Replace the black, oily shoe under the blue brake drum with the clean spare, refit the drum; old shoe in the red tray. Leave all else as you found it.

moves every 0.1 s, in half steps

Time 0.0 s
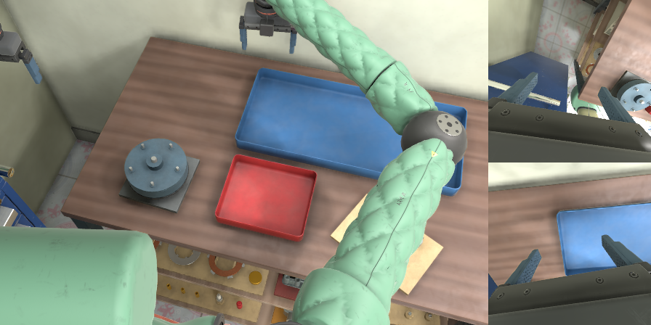C558 R510745484500600500599500486110e586705382 L362726446500600500599500486110e275686356

R502496497 L502496497500500500460
L510500494500500500460
L522504489500500500460
R501498498 L544512479500500500474
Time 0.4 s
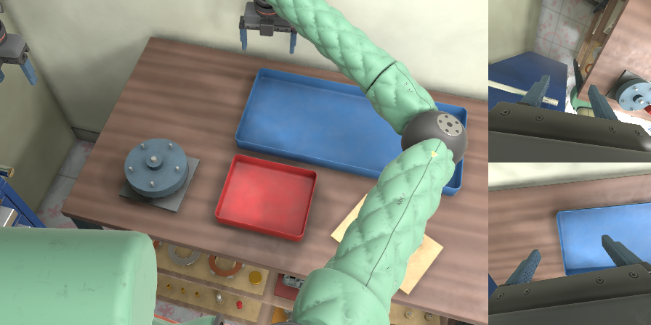C558 R510745483500600500599500486110e586705382 L365727445500600500599500486069e275687357

L568520469
L586528461
L597532458
L599534454e535522552
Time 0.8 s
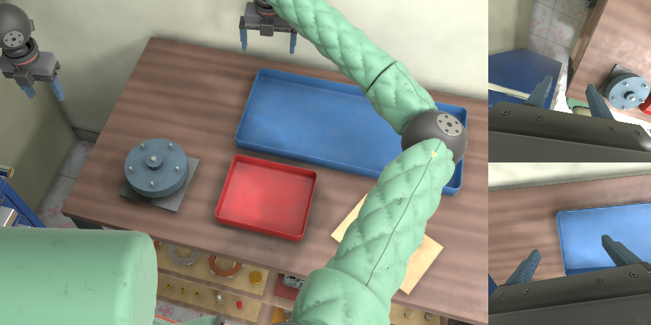C558 R510745484500600500599500486110e586705382 L383734437500600500599500486061e280690363

L599534454e543520558
L599532454
L598532456
L599534454
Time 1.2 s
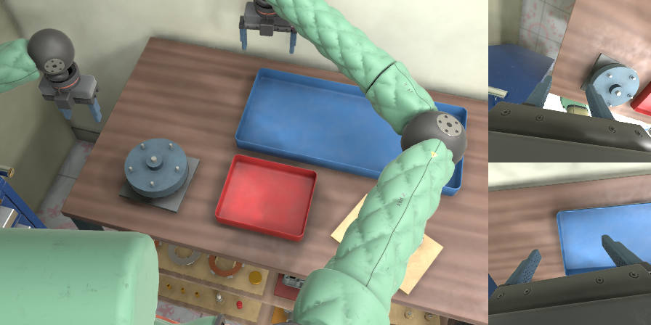C558 R510745484500600500599500486110e586705383 L404742428500600500599500486061e288695374

L599534454
L601534455
L598534456e569532561
L599534454e571530561
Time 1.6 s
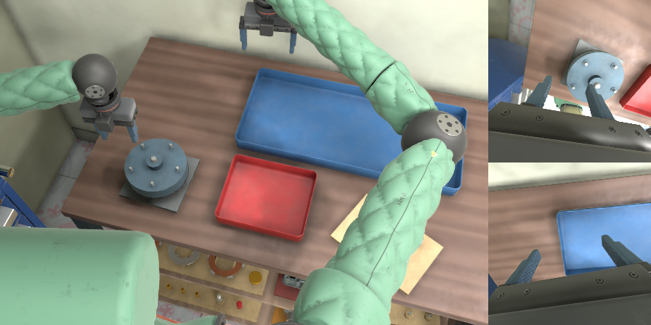C558 R510745484500600500599500486110e586705383 L422749419500600500599500486061e301702387

L598534456
L591536457
L575536464
L553534475
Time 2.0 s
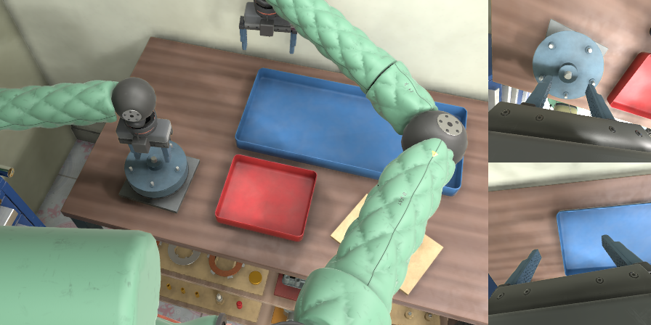C558 R510745484500600500599500486110e586705383 L441757411500600500599500486061e316709397

L525528489
L505516496
L499504497
hold
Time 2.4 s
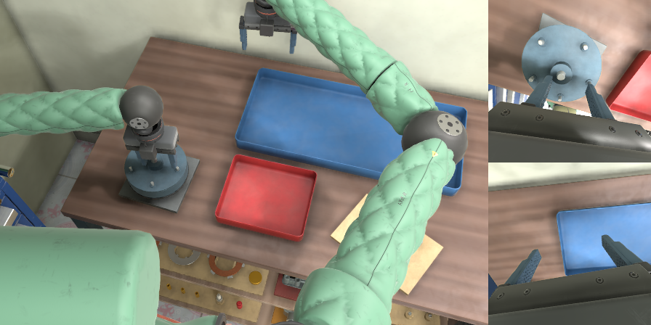C558 R510745483500600500599500486110e586705383 L444762409500600500599500486061e319712398

L501498498
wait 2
L501496498
L502494497
hold
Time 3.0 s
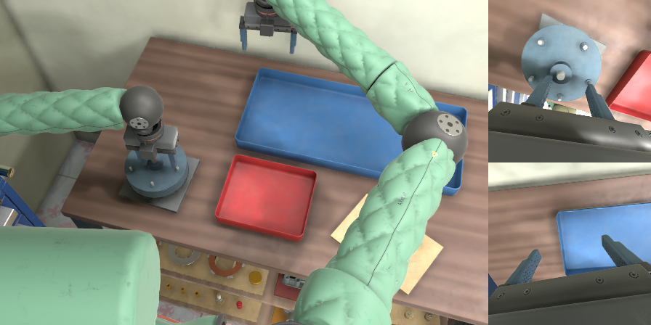C558 R510745483500600500599500486110e586705383 L444762409500600500599500486061e319712398

hold
L501496498
L495490502
L489484508
L483486514
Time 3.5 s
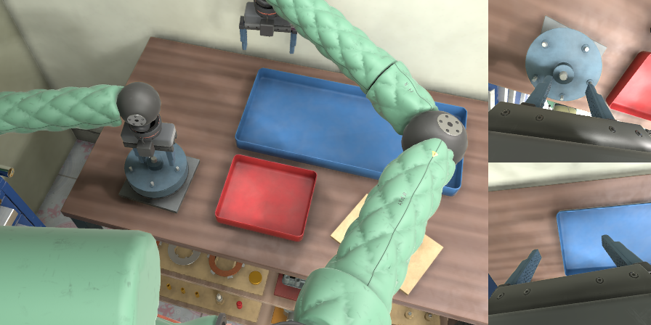C558 R510745484500600500599500486110e586705383 L443760410500600500599500486061e318711398

L480494516
L485516510
L495534502
L501534498
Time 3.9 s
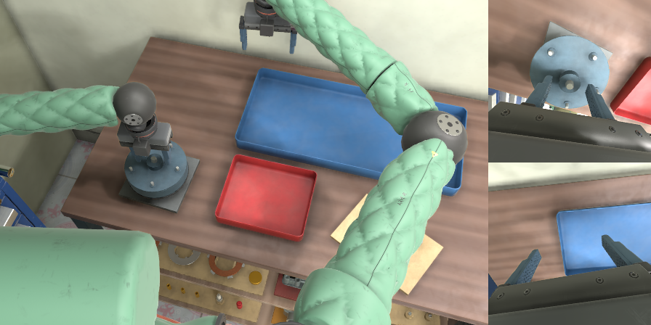C558 R510745483500600500599500486110e586705382 L440765412500600499599500486061e316712396

L501522498e504508500
L501508498
hold
hold
L502498497502500501460
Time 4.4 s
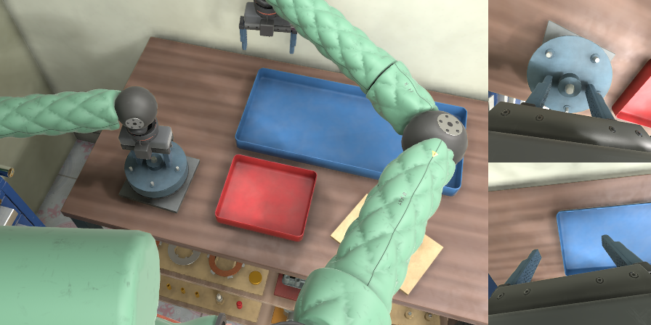C558 R510745483500600500599500486110e586705382 L440767412500600500599500486061e316713395

L501498498502500501460
L501498498500500500460
L501496498500500500462
hold
hold
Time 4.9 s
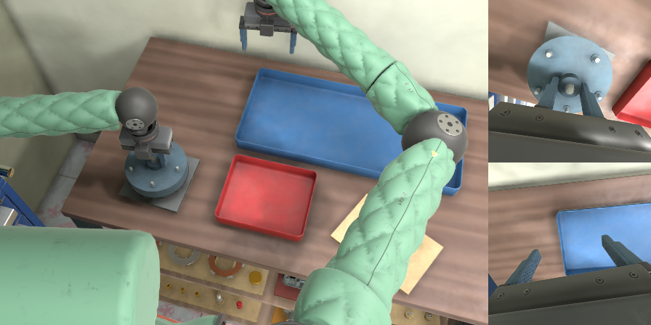C558 R510745484500600500599500486110e586705383 L440767413500600500599500486038e316713395

L502482497
L502466497
L501444498
L500428500
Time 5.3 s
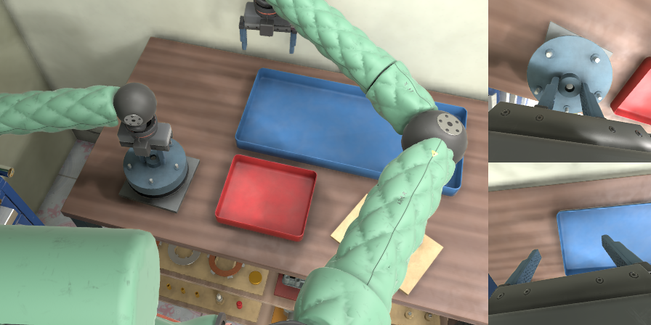C558 R510745484500600500599500486110e586705382 L440763412500600500599500486038e316711396

L502422505
L500430516
L496446544
L492464571e506480510
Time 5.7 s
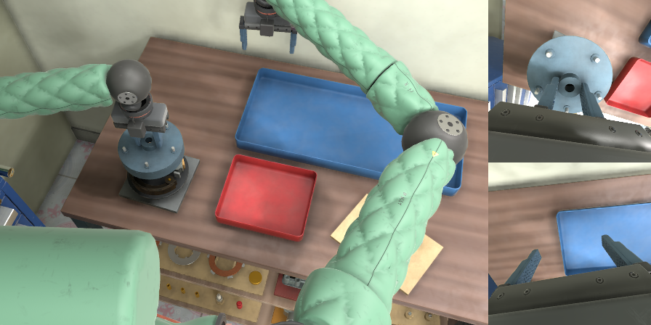C558 R510745483500600500599500486110e586705382 L440749417500600500599500486038e316705398

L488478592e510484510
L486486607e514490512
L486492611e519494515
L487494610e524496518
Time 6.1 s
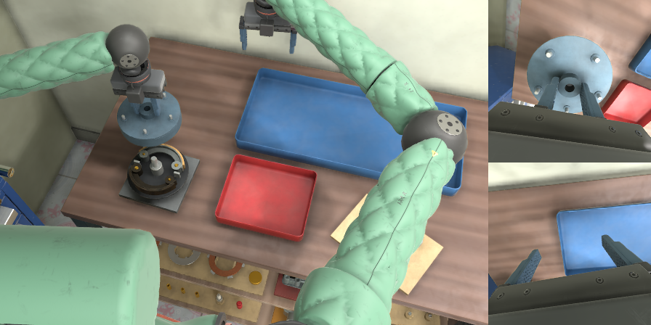C558 R510745484500600500599500486110e586705382 L437747439500600500599500486038e318702400

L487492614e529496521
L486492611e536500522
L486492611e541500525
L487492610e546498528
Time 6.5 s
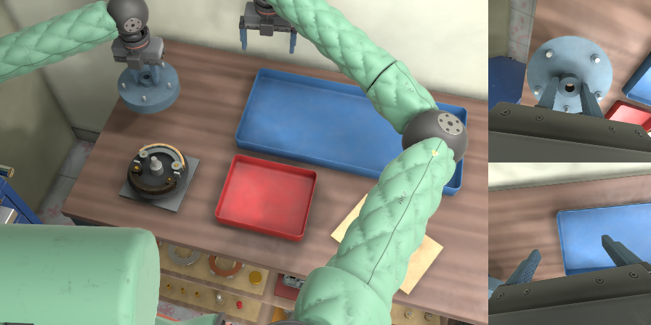C558 R510745484500600500599500486110e586704382 L434746464500600500599500486038e323700403

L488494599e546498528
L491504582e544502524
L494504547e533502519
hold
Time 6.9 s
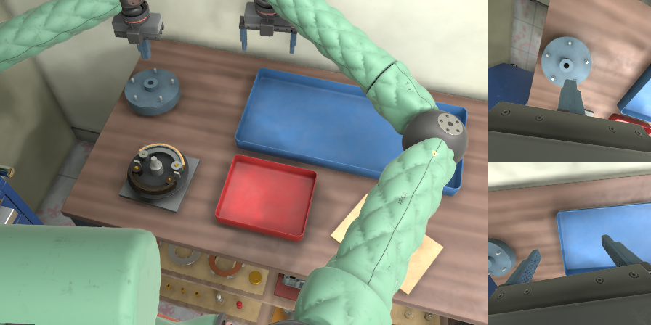C558 R510745484500600500599500486110e586704382 L432747481500600500599500486000e329698407

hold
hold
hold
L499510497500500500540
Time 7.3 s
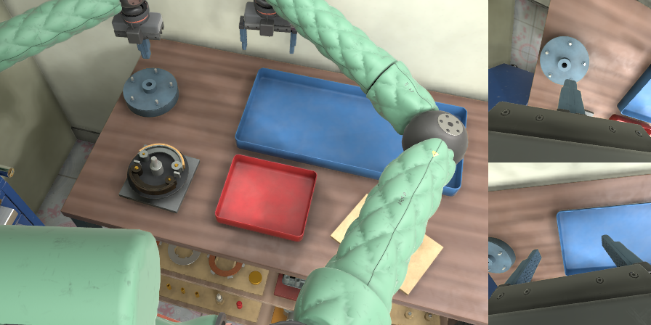C558 R510745483500600500599500486110e586705382 L432747481500600500599500486000e329698407

L497526498500500500540
L492552498500500500540
L488570498500500500540
L486578497500500500521
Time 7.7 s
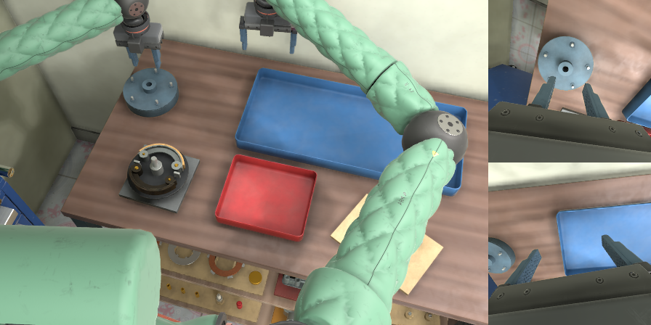C558 R510745484500600500599500486110e586705382 L431755481500600500599500486049e328703406

L488570498e508532498
L492548498
R502496497 L497524498
L499508497
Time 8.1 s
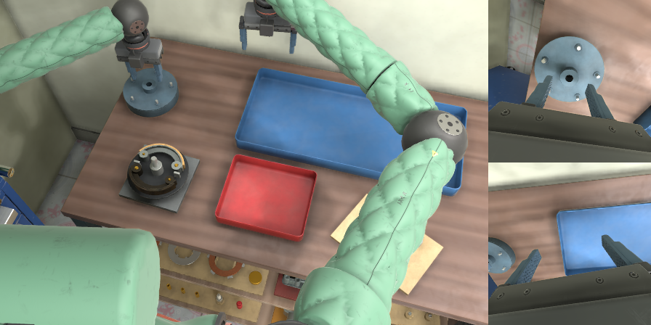C558 R510745483500600500599500486110e586705382 L428769481500600500599500486060e327708404

L501500498
hold
hold
L501506498
L501516498
